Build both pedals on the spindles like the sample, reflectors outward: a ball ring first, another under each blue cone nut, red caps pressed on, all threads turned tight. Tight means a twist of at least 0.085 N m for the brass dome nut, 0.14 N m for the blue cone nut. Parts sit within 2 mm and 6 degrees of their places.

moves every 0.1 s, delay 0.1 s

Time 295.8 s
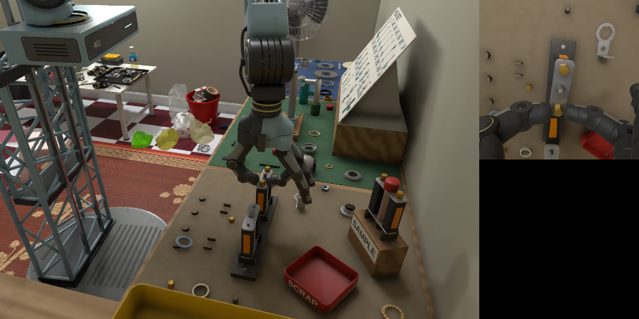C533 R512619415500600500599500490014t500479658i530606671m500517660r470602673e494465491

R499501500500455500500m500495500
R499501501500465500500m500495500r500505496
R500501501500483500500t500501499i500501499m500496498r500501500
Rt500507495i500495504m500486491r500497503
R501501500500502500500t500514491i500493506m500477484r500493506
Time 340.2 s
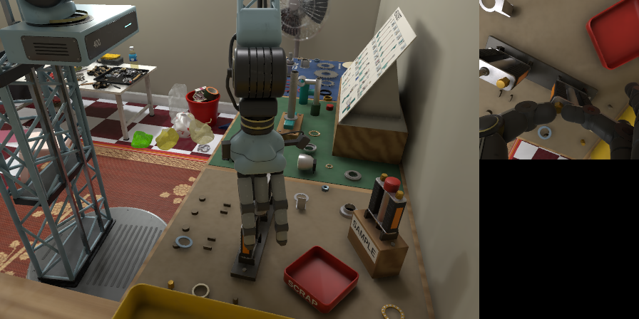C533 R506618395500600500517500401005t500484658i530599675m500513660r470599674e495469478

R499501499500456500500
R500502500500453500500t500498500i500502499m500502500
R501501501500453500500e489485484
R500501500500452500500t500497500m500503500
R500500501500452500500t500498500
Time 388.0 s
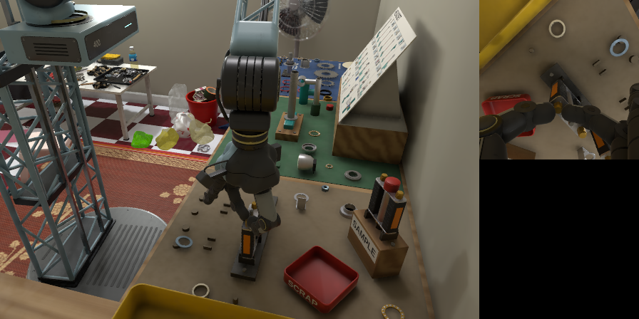C533 R503617382500600500445500583007t500483658i530605673m500513660r470601674e503492483

R500501500500458500500t500497500
R500501499500458500500t500499500i500508494m500502500r500511493e496489494
R500500499500458500500i500514489r500516490
R500501500500457500500i500513490r500516489e496490494
R500501500500457500500t500501500i500516487m500499500r500515488
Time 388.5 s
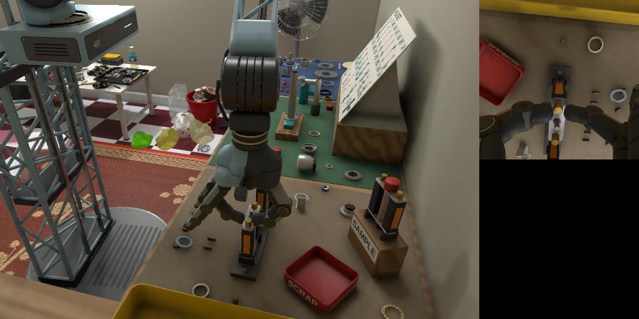C533 R503617382500600500401500513012t500480658i530609670m500516660r470610669e501487479

R500501500500457500500t500505500m500496500e495488493
R499501499500457500500m500495500
R500501499500458500500t500505500m500495500e495489493
R500501500500471500500t500499500m500499500
R500501500t500501499i500503497m500497498r500499501
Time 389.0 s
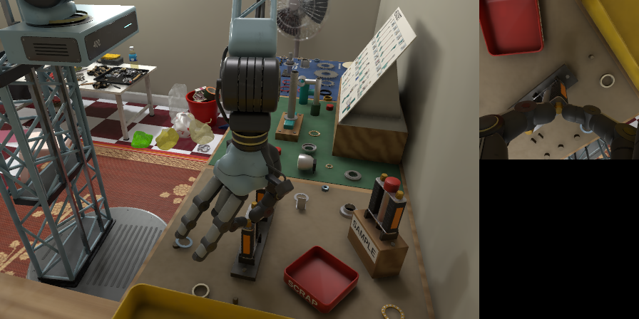C533 R503617382500600500417500445006t500484658i530620661m500514661r470624657e499481475

Rt500503497i500500499m500494496r500496504
Rt500503498i500498502m500496497r500494505
R500501500500501500500t500504498i500498502m500494497r500492506
R500501500500514500500i500497502r500492506
R500501500500531500500t500505498i500496503m500493497r500492506
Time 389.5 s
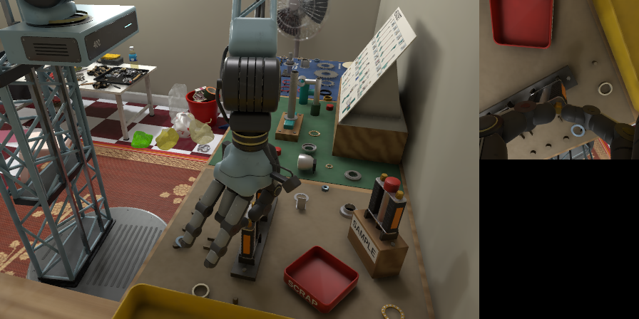C533 R503617382500600500428500431006t500483658i530617664m500513660r470620661e499480474

R500502501500541500500t500505497i500495504m500492496r500492505e506512510
R500502501500544500500i500493505r500492505
R501502501500544500500i500495503r500492505
R500502500500543500500i500497502r500492504e505512509
R500502501500542500500r500492504
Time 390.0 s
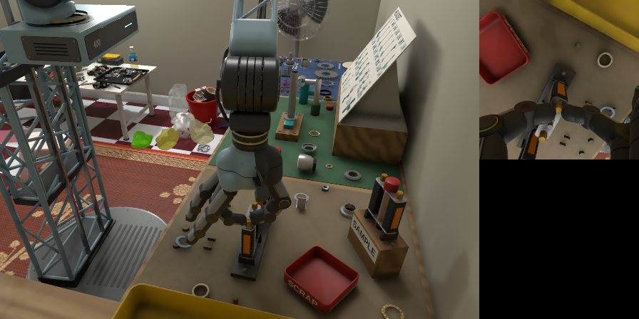C533 R503617382500600500401500486006t500484658i530609669m500513660r470608669e501485478

R501501501500542500500i500503498r500493504
R500502500500542500500e503508506
R501502500500542500500r500495503
R501501501500541500500e504511509
R501501501500541500500
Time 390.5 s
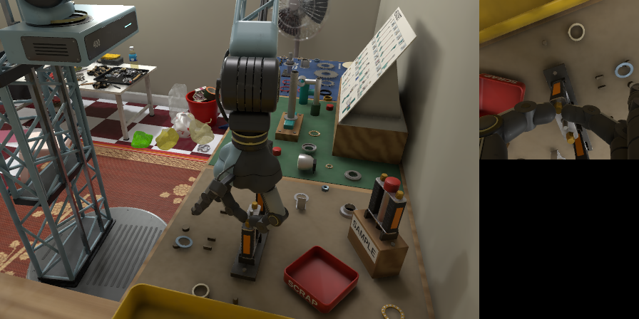C533 R503617382500600500425500566006t500484658i530605672m500513660r470598675e503491482

R501502500500542500500
R501502500500542500500e502507505
R500501500500523500500t500503498i500502499m500496498
R500501500500490500500t500500501i500501500m500499500
R500501500500467500500t500499500m500501500e498493497
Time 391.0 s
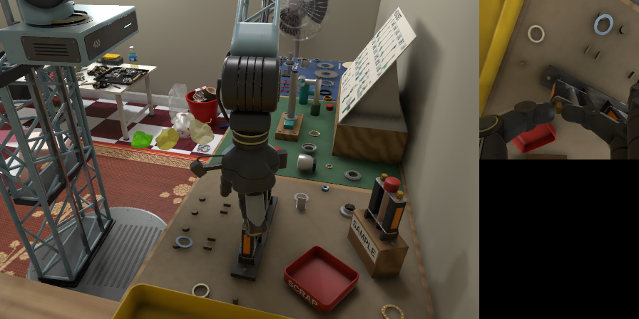C533 R503617382500600500482500598006t500483658i530605672m500513660r470595676e504495484

R500501500500459500500
R500502500500457500500t500498500m500502500e497490495
R499501499500457500500t500498500i500501499m500503500r500502499
R499501499500458500500i500502499m500503500e497491496
R500501500500459500500i500503498r500504498
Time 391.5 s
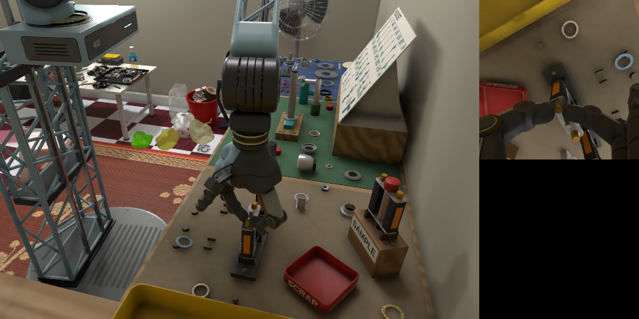C533 R503618382500600500423500563009t500482658i530604673m500515660r470595676e503491482

R500501500500459500500i500512492r500515492e497491496
R500500499500458500500i500516488r500520488
R499501500500457500500i500514490r500519488
R500501500500457500500t500502500i500513489m500498500r500516488e495488493
R500501500500457500500t500505500m500495500
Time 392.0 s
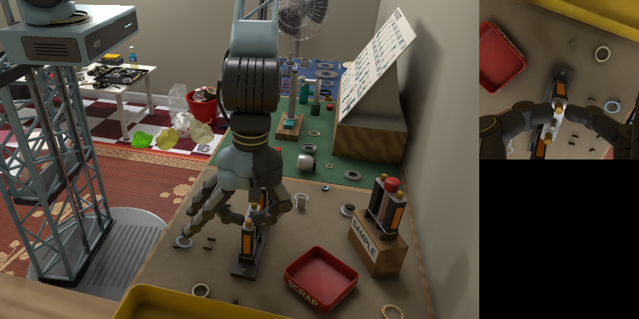C533 R503618382500600500400500491012t500481658i530614666m500517660r470615665e501485478

R500501499500457500500i500508493m500495500e495489493
R500500499500462500500t500505500m500495500
R500501500500479500500t500500499m500498498
R500501500500500500500t500502498i500501499m500495497r500498502
R500502500500522500500t500502497i500497503m500495496r500495505e503505506
